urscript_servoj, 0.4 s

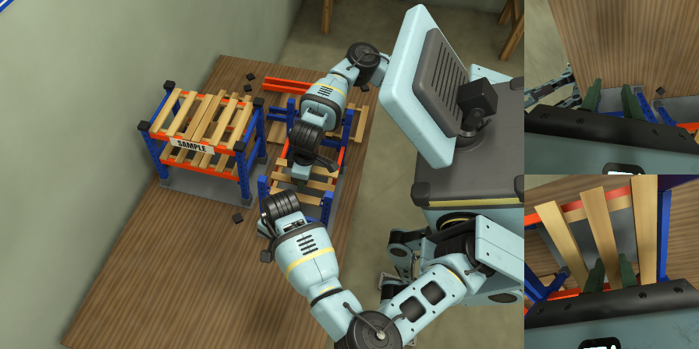R joints 132 4 -95 84 103 -88 -100, 480 53 189, 0 0 -100, 0 100 0, 25. L joints 145 57 -105 108 106 -93 -60, 476 300 233, 0 1 -100, 94 -35 0, 35. Torso joints 382. Base. Camera 353 724 1198, 20 -54 -82, -95 -30 -4
servoj([2.2973, 0.0618, -1.6556, 1.4649, 1.7957, -1.5273, -1.7506]) # right
rq_move(197) # right
servoj([2.5383, 0.9948, -1.8313, 1.8919, 1.8440, -1.6233, -1.0548]) # left
rq_move(175) # left
set_torso([0.382])
set_base([0.000, 0.000, 0.0000])

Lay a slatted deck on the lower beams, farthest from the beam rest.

servoj([2.2883, 0.0463, -1.6568, 1.4512, 1.7881, -1.5243, -1.7484]) # right
rq_move(255) # right
set_base([0.000, 0.000, 0.0001])
